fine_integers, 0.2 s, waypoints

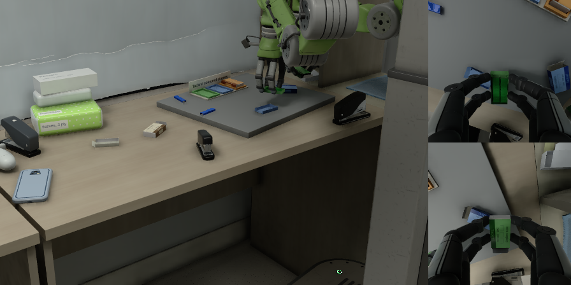R 410 -225 86, -1 0 -100, -40 -92 0, 32, tips 18 -23 146, 18 25 146, -18 24 146, -18 -23 146. L 384 -45 75, -1 0 -100, 30 -95 0, 28, tips 18 22 146, 18 -23 146, -18 -22 146, -18 22 146. Base. Camera -645 1334 625, 62 -68 -39, -74 -67 1
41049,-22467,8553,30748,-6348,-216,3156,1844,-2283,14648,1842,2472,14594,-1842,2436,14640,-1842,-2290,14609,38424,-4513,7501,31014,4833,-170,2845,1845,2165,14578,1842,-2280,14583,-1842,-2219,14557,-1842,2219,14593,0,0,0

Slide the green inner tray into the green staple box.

42562,-14381,9759,27923,-14806,-626,1744,1840,-1460,14399,1842,1241,14248,-1842,1119,14214,-1842,-929,14138,41796,648,10541,27131,15752,-211,1425,1845,1464,14358,1842,-1141,14271,-1842,-1111,14248,-1842,1086,14270,28,11,-1
